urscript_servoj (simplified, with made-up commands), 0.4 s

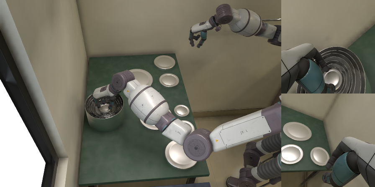R joints 31 52 -11 126 40 -86 34, 602 -333 213, 0 0 -100, 100 0 0, 4, tips 21 41 153, 24 75 155, 8 54 93. L joints 61 22 -30 72 14 -76 38, 910 265 104, 0 1 -100, -95 -32 0, 24, tips 21 -29 153, 22 -90 154, 9 -56 79. Torso joints 526. Base. Camera 358 992 1141, 29 -62 -72, -90 -43 0
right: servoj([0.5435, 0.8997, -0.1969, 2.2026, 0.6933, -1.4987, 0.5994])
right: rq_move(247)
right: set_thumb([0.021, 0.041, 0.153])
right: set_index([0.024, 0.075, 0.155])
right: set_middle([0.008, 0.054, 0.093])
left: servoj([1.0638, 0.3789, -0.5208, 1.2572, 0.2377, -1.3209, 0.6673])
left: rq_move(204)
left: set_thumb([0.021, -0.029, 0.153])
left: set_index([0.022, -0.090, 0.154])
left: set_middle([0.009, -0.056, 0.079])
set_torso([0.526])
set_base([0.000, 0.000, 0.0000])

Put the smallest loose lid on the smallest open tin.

right: servoj([0.5439, 0.8996, -0.1973, 2.2037, 0.6927, -1.4995, 0.6001])
right: rq_move(246)
right: set_thumb([0.022, 0.040, 0.154])
right: set_index([0.023, 0.075, 0.155])
left: servoj([1.0389, 0.3920, -0.4901, 1.2752, 0.2678, -1.2871, 0.6686])
left: rq_move(237)
left: set_thumb([0.023, -0.050, 0.147])
left: set_index([0.025, -0.069, 0.149])
set_base([0.000, 0.000, -0.0001])
